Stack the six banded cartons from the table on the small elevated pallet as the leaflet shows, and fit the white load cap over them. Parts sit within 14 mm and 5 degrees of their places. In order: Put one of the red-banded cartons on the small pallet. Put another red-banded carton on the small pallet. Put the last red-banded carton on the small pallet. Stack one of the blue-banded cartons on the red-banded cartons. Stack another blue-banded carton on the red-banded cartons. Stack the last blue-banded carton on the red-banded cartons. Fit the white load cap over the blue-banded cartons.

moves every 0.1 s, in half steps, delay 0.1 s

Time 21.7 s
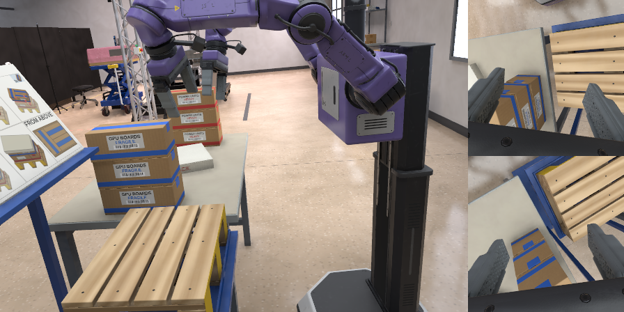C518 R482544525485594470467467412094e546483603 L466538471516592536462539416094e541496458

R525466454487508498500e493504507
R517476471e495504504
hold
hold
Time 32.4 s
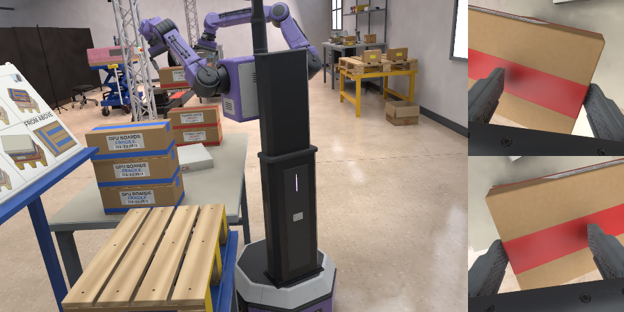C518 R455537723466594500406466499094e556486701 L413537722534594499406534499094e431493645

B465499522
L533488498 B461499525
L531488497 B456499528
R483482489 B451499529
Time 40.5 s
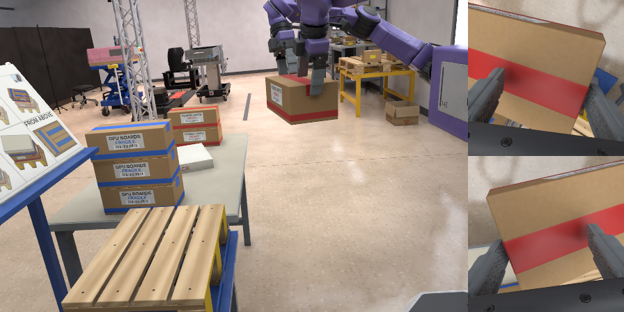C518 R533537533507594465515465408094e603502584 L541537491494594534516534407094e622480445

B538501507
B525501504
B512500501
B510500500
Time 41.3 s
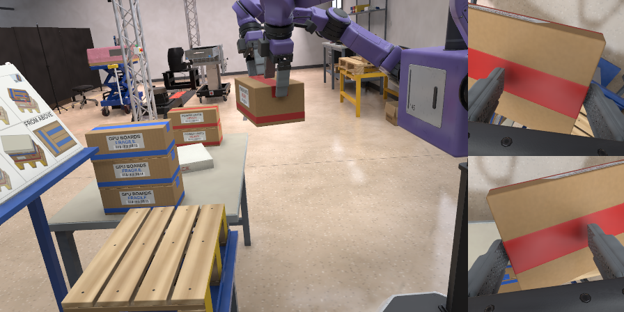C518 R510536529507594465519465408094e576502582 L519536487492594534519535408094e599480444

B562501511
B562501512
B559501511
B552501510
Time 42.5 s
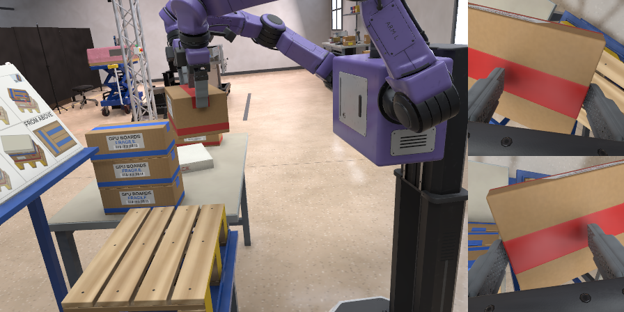C518 R459535516509594466526465410094e520502574 L471535475489594533525535410094e553480438

B561501510
B563501511
B561501511
B555501510
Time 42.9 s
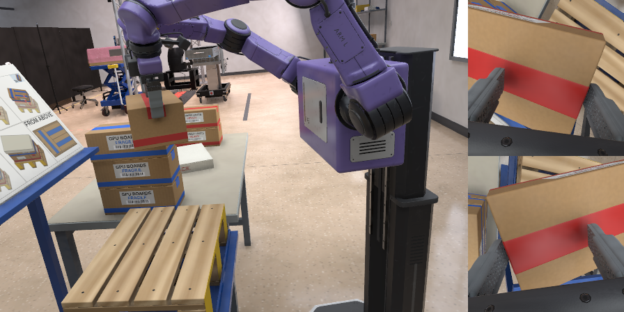C518 R429538508512593467528465411094e492502568 L442538468490594533529534411094e529480433

B546500508
B534500506
B520500504
hold
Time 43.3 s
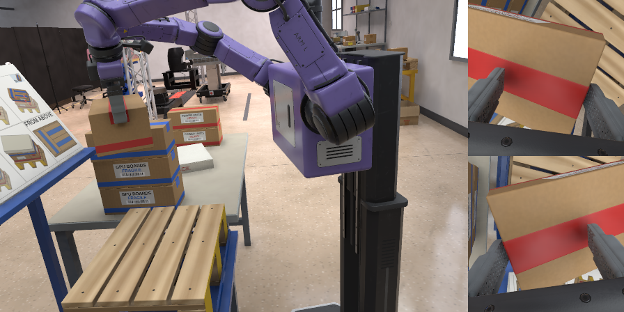C518 R411538502513594467530465411094e475502565 L425538462489594533531534411094e516480431

hold
hold
hold
hold
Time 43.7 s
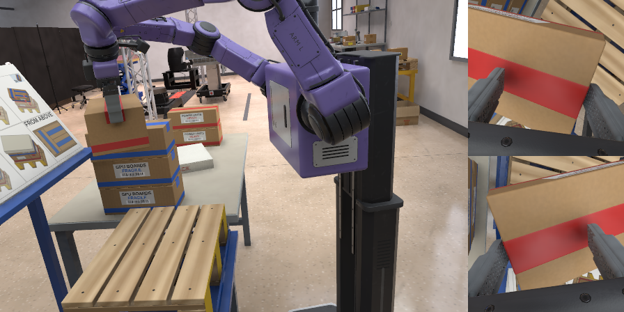C518 R413536503512594467530465411094e476502565 L427536463488594533530535411094e516480431

hold
hold
hold
hold
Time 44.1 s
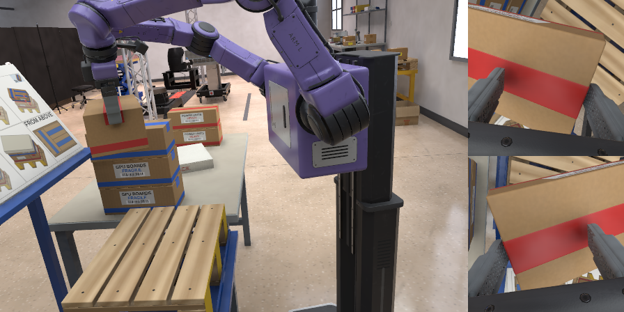C518 R411537502513594467530465411094e475502565 L425537462489594533531534411094e516480431

hold
hold
hold
hold
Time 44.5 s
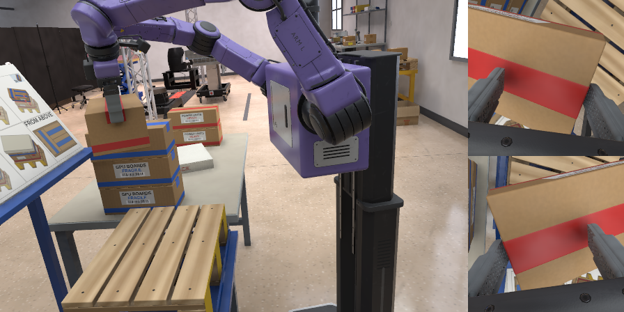C518 R412537502512594467530465411094e475502565 L426537462489594533531535411094e516480431

hold
R521484468489500498500 L502486516509502504500
R521484457489504498500 L499486502509506504500
R527486434489508498500 L497486476509510504500
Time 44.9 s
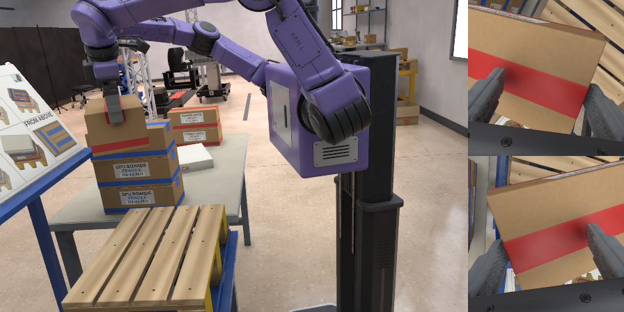C518 R412537502512594467530465411094e475502564 L426537462489594533530534411094e515480430

R531486413490514501500 L495486453509516504500
R538486388490520501500 L496486430511522505500
R543484373490524501500 L495486413512526503500
R544484364489526498500 L495488406511528502500
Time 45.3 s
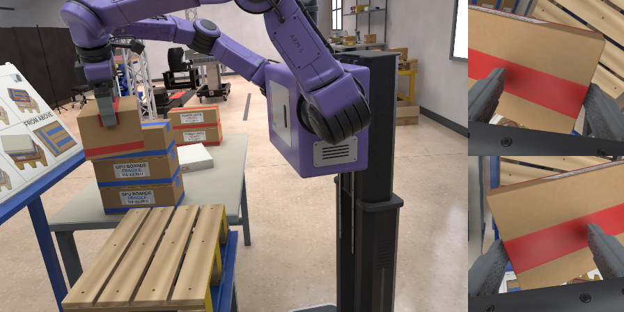C518 R414537492509594466522465409094e477499560 L425537451492594533522534409094e513482422

R545484359489528498500e508484441 L495488403511530502500
R544486361488528500500e508486433 L493488405511530502500
R544484361488528500500e510488430 L494488407509530504500
R541484369488526500500e513490429 L496488418509528504500
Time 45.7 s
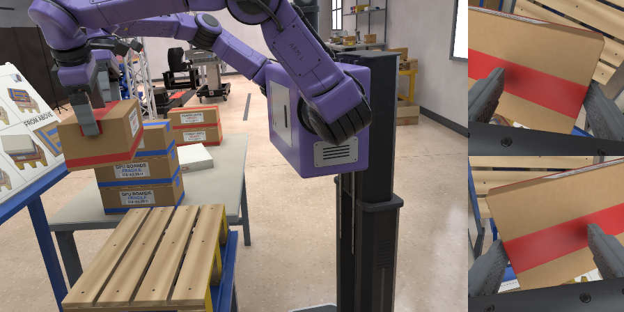C518 R419537474503594465508465407094e478496550 L424537431498594535509535407094e509487412

R538484381488524500500e512492434 L499488430509526504500
R532486404488518500500e511496447 L499490454511520502500
R524488427488514500500e507500464 L500494478511516502500
R518500452 L501506503
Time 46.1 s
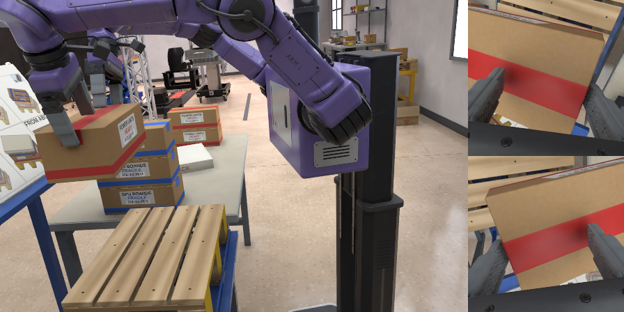C518 R423537459499594465497465406094e480495540 L423537416502594534497535406094e505492406

R514520468 L502522518
R511550476 L504552527
R510578478 L505580529
R509604479 L505606529
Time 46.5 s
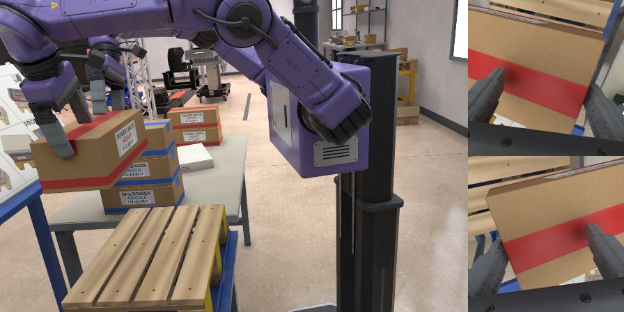C518 R424543457498594465495465406094e479496540 L422543414503594534495534406094e505492405

R509618479 L505622529
R509626479e473532511 L505630529
R510628481e470538506 L506632530
R510628481e468544501 L506632530
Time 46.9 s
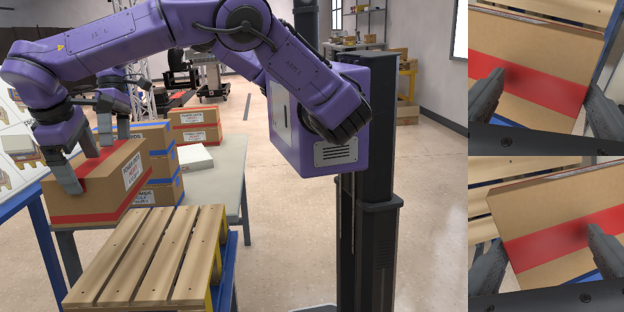C518 R424564456498594465495465406094e475500542 L422564414502594535495535406094e503495403

R510626478e470546495 L506630530
R510616478e471548490 L505622529
R508600477 L505606529
R508572477 L505580529
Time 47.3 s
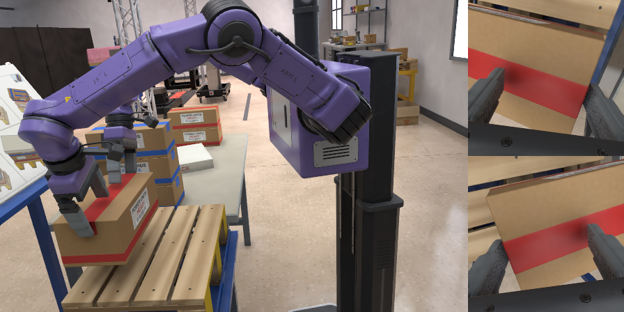C518 R424586456498594465495465406094e471507541 L422586414502594535494535406094e498501402

R510546478 L506552530
R507518478 L506524530
hold
hold
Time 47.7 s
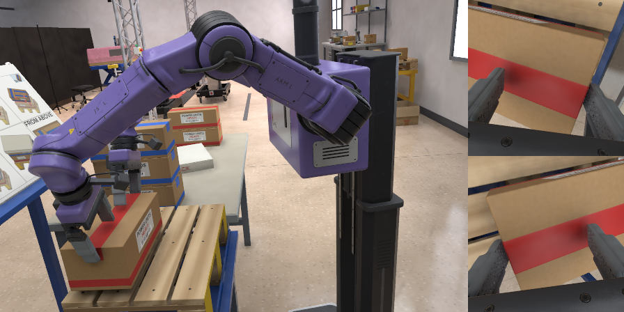C518 R425596457499594465495465406094e469511539 L422596414502594535495535406094e496504401

hold
R505482477
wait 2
R504482479489502502500 L499490531
R502486479 L499492531511504502500
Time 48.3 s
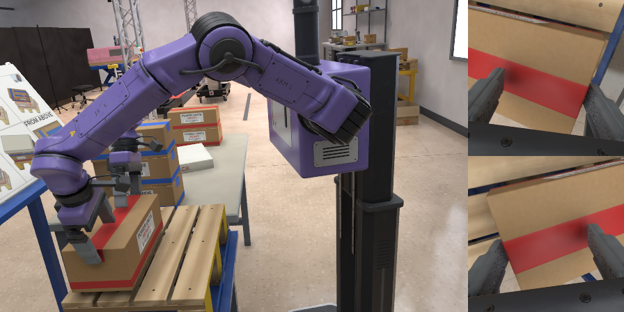C518 R425597457499594465494465406094e469511539 L423596414503594535495535406094e496505401

R502490479 L498496532
R503498478 L499504531
R505504477487502501500 L502510530
R505504477 L503512528510502499500
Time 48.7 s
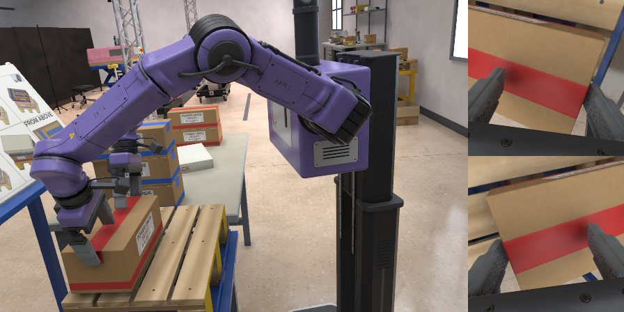C518 R424599457498594465494465406094e469511539 L422598414502594535494535406094e495506401

R505502477 L503508528
R505498477 L502502530
hold
hold
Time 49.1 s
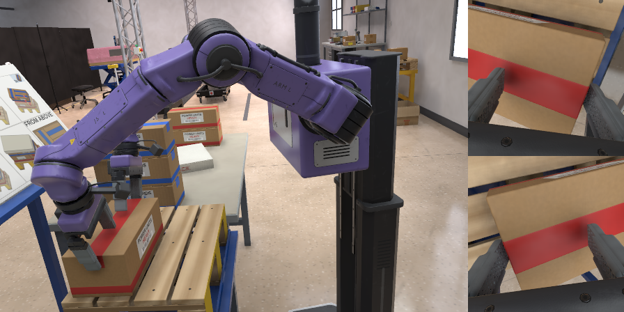C518 R424599457498594465494465407094e469512538 L422600414503594534494534406094e494507402

hold
R505498484 L502496526
R505498489 L501496520
R507498500 L501496510
R508498510 L501496498
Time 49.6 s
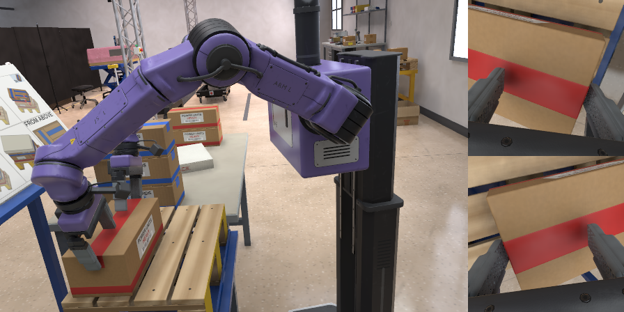C518 R424599457498593464494464407094e469512539 L422600414503594535494535406094e494507401

R507496514 L500494493
R504492519 L499490490
R500480514 L499480490
R500468507 L499470494
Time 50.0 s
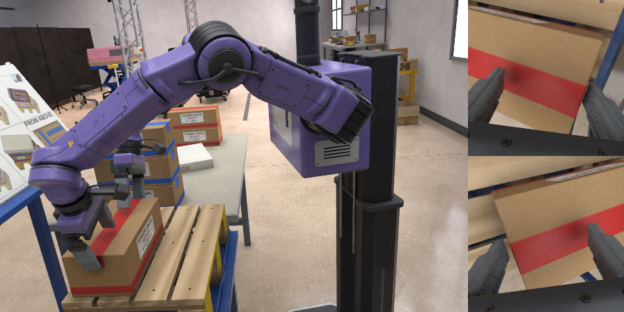C518 R426599459497592461494461408094e469510543 L422599413503592538493538408094e494508399

R499452502500500500500 L499452497
R502436501e511478512 L500436500
R502422501 L502420501
R503410499 L502410501500502500500
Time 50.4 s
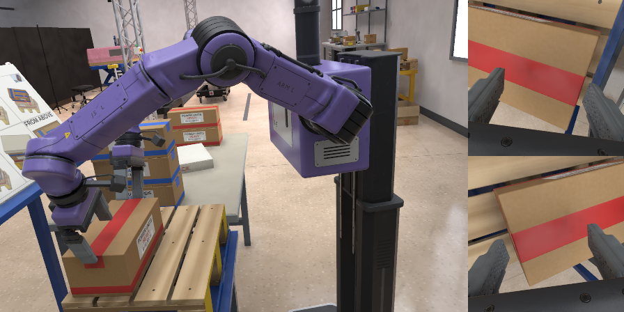C518 R425591459497592461494461408094e471507545 L422591412503592539493539408094e497505399

R507404497500502500500 L505404496500504500500
R516400494500506500500 L507402493500506500500
R528400487500510500500 L512402486500510500500
R540402483500514500500 L516402479500514500500
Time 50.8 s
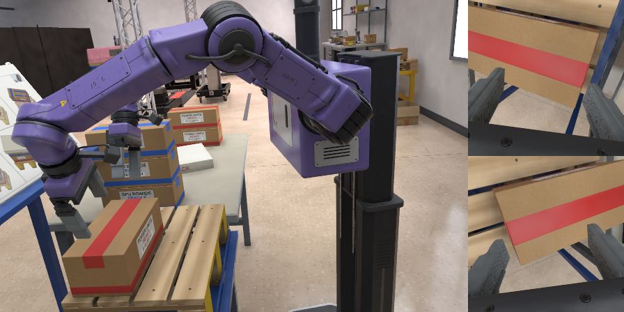C518 R427576459497592461492460409094e476500546 L422576412503592539491539408094e501500400

R556406477500518500500e551442495 L520406473500520500500
R565414474500522500500e558442493 L525412469501524498500
R570426470501524498500e561444488 L526426467501526498500
R569440469501524498500e560450482 L526440467500526500500
